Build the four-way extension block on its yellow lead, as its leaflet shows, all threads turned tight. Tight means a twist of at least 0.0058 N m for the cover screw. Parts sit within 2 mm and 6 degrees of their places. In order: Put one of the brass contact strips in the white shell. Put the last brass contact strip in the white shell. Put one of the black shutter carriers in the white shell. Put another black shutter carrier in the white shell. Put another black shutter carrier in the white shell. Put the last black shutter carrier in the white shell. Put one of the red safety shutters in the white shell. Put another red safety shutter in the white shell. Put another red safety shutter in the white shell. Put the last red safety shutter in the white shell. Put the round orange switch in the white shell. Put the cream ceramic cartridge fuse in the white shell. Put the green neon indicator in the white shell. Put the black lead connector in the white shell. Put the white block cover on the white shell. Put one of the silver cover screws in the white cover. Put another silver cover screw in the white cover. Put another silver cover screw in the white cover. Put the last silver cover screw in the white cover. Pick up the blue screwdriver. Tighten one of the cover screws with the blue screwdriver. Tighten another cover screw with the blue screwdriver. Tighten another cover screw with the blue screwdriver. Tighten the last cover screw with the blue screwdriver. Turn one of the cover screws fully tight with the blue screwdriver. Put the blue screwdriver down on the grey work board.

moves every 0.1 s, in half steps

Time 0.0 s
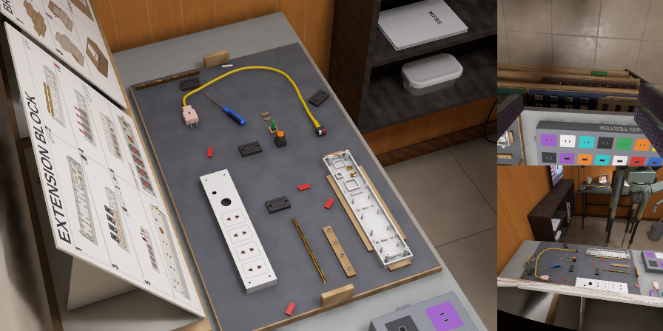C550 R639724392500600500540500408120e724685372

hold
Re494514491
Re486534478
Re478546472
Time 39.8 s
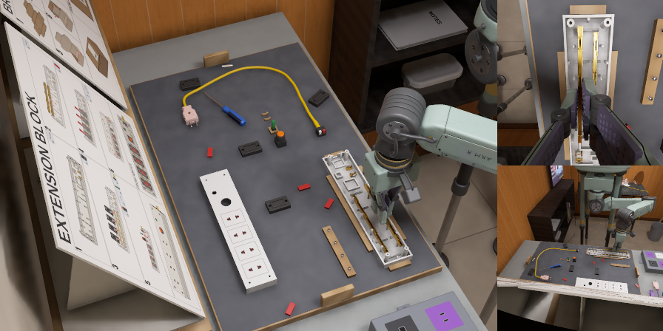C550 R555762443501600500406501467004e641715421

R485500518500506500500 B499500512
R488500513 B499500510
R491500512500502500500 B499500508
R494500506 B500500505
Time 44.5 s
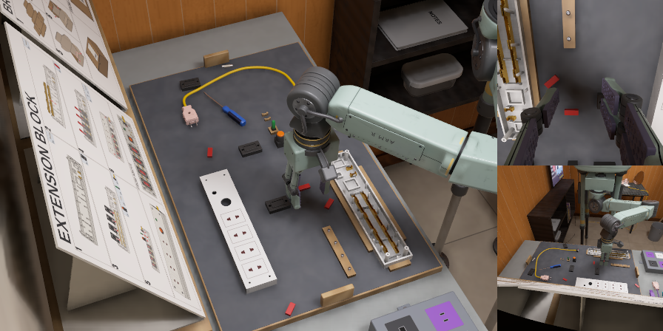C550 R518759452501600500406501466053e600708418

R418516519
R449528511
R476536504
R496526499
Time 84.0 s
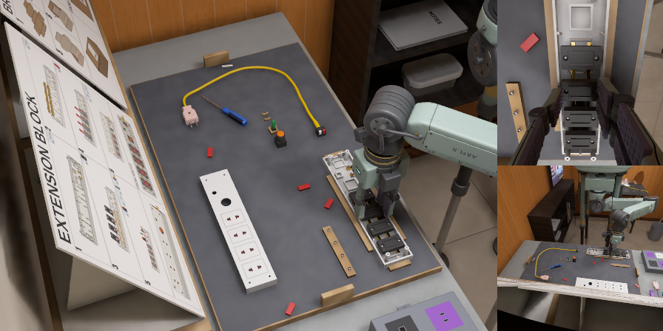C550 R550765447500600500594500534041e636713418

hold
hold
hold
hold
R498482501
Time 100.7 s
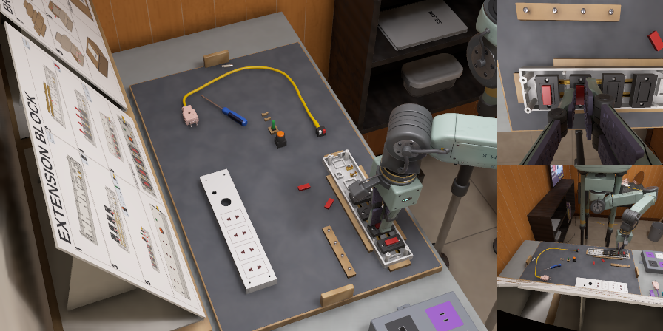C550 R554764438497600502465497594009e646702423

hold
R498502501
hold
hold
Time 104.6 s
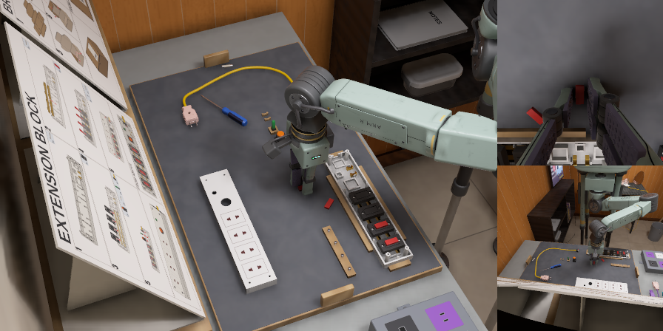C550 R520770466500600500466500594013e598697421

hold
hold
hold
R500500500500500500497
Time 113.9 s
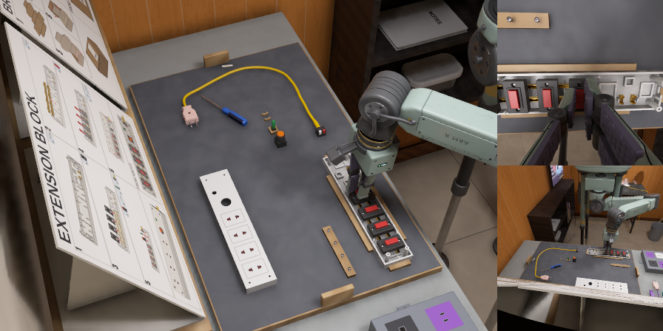C550 R546763456494600505466493594009e632707418

R500510500
hold
R502502499
hold
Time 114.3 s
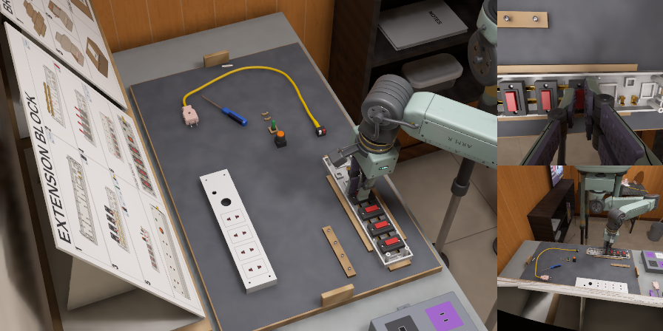C550 R546764456493600506466492594009e634709418

R504502499499500498500
R502502499496500495500
R498502501492500490500
R496502501489500487500
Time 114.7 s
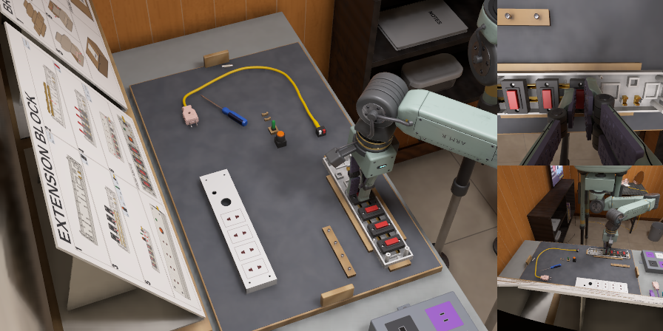C550 R546764456498600502466497594009e631707418

hold
R499502503497500497500
hold
hold
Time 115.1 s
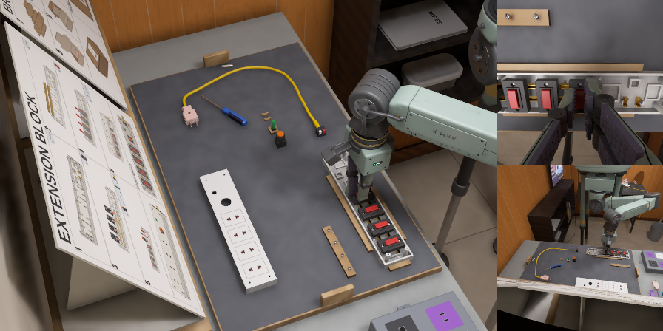C550 R546765456500600500466501594009e627704418

hold
R500500500500500500505
hold
hold
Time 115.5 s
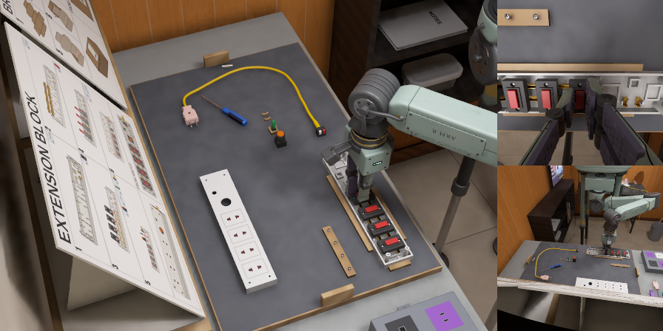C550 R546765456500600499466501594014e627704418

hold
hold
hold
R498482501
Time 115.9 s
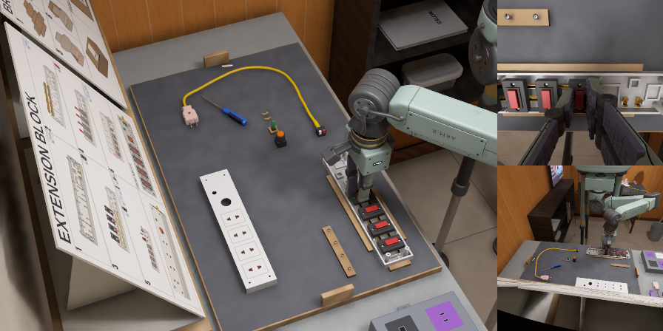C550 R546764456500600500466501594014e627704418

R494466506500500500503
R473464528
R450472552500500500506
R433482571
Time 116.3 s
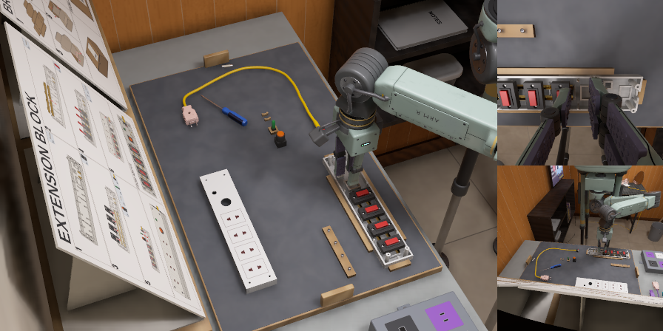C550 R539758464501600499466501594022e619700418

R426488575500500500506
R425490580
R426490577501500502506
R423490580
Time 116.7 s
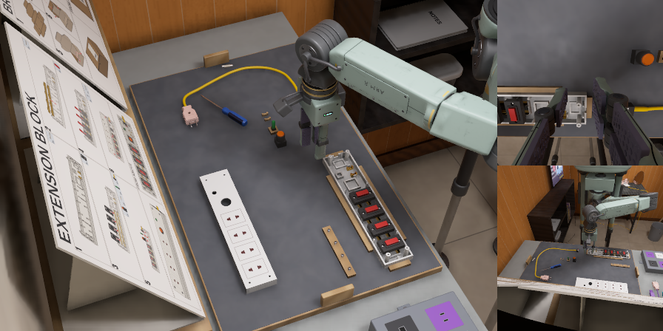C550 R523755480500600499466501594031e596694422

R425492578501500502505
R430498574
R437506565
R461522540
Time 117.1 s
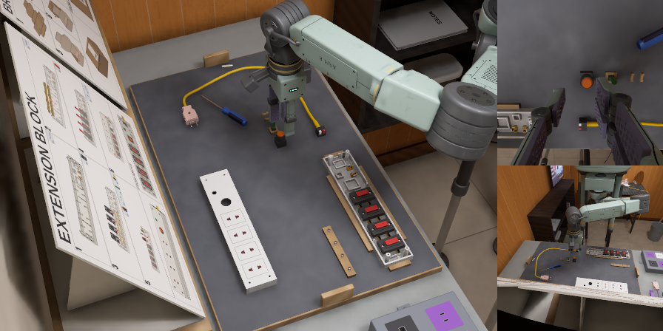C550 R509756495501600499466501594035e575692431

R484532516e478522503
R499524503
R502510499
hold
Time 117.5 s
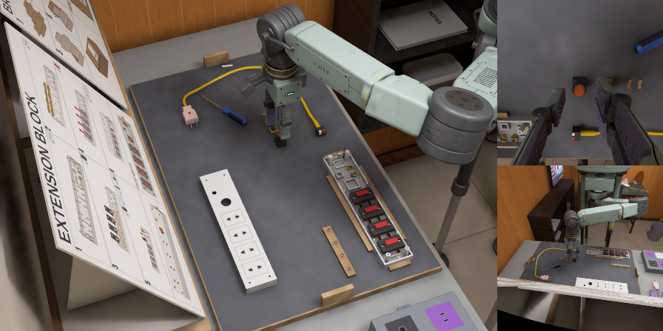C550 R509760496500600499466501594035e572695432

hold
R499510498502500499500
R499520498
R501528497
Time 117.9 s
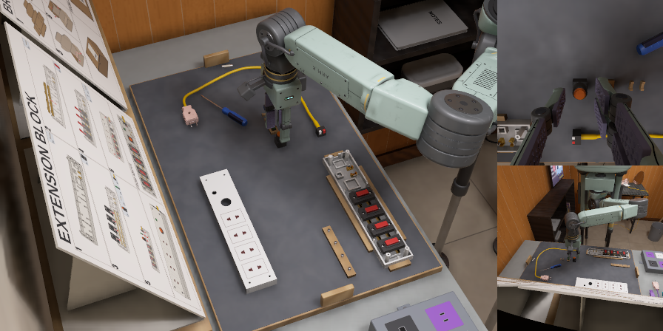C550 R508762495500600500466500594035e572696431

R502528499
R500526500
R498522501
R500514500
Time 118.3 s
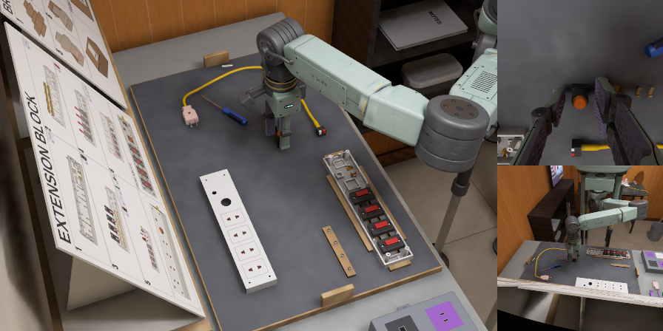C550 R509768495500600500466500594035e571699431

hold
hold
R500500500500500500480
hold
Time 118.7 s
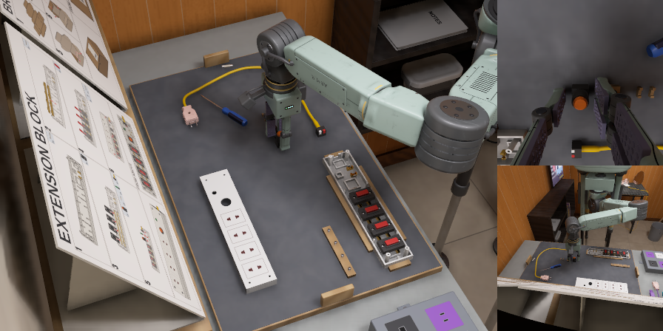C550 R509768495500600500466500594032e571699431

hold
hold
hold
R500500500500500500493
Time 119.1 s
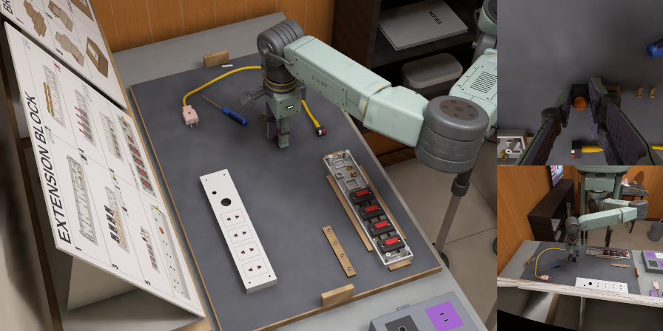C550 R509768495500600500466500594019e571699431

hold
hold
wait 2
R500484500
R502466499
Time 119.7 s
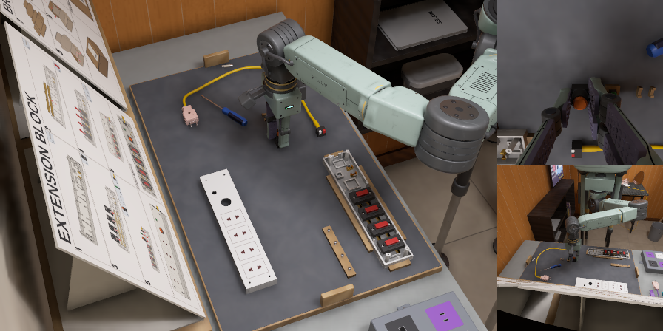C550 R509767495500600500466500594019e571699431

R511446490
R525438479
R548454461
R568482444
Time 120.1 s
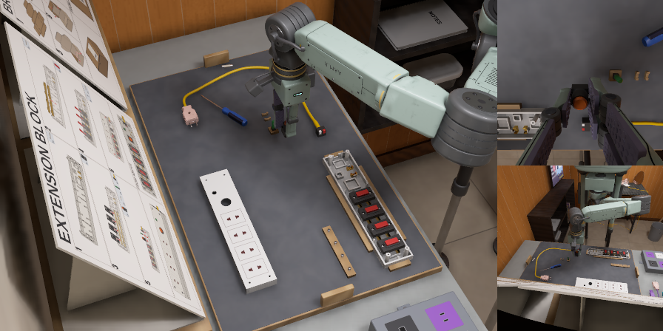C550 R514756491500600500466500594019e579693428

R579498434
R579500434
R580500436
R579502434e608520477
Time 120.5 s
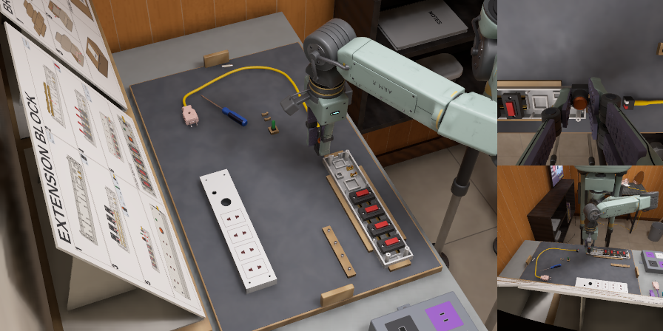C550 R530755477500600500466499594019e601695421

R574508438e604524483
R563516448e587524490
R538528468e551522494
R515532489
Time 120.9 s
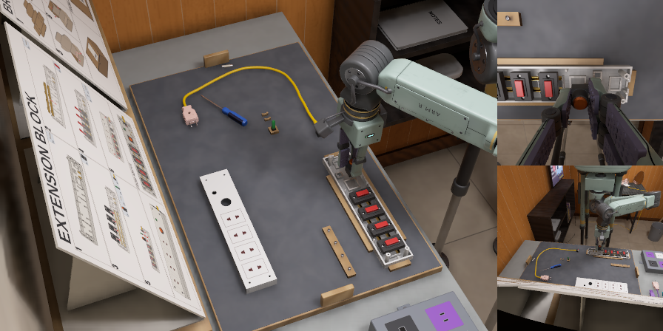C550 R543759467500600501466499594019e620700418

R501524497
R500508500
R500500500
hold
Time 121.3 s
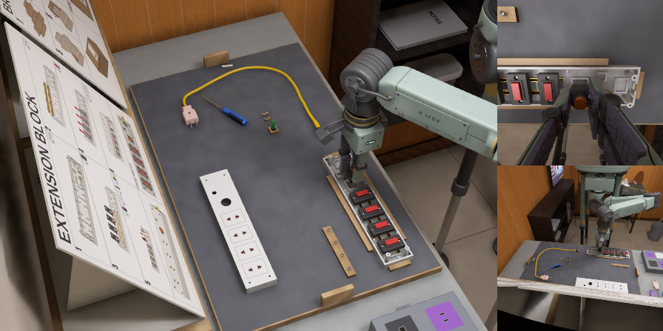C550 R543762466500600500466500594019e620701418

hold
R500504500
R500510500
R500512500498500501500
R500512500
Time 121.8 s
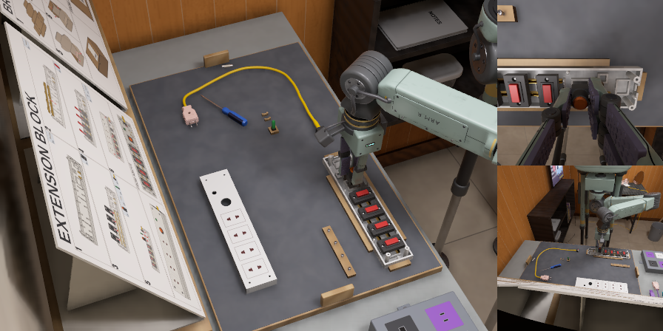C550 R543763466500600500466500594019e619702418

R500510500
R500510500
R500512500
R501512502
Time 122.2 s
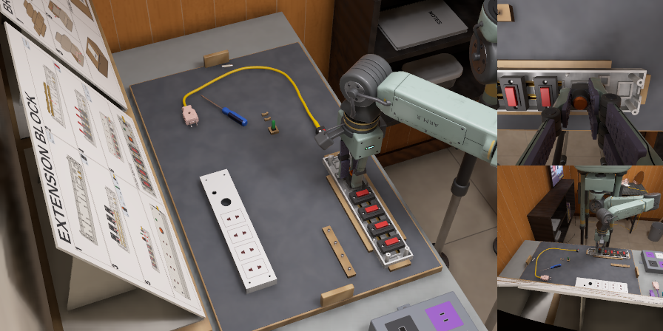C550 R543766466500600499466501594019e619702417

R501510502
R500512500
hold
R500500500
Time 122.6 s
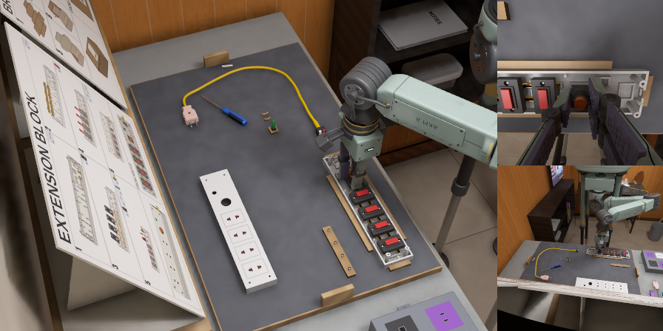C550 R543767467500600499466501594019e619703417

hold
hold
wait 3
R499504498
R499510498
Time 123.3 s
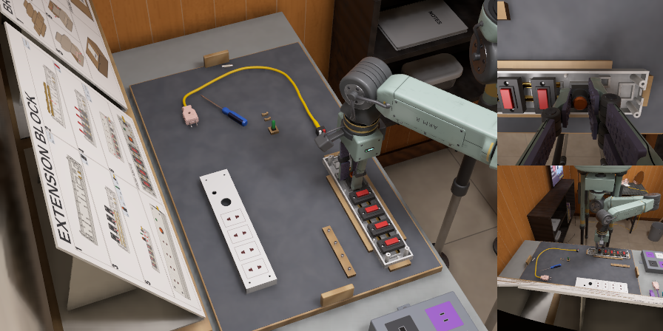C550 R543767466500600500466500594019e619703417

R500514500
R500516500
R500518500
hold
hold
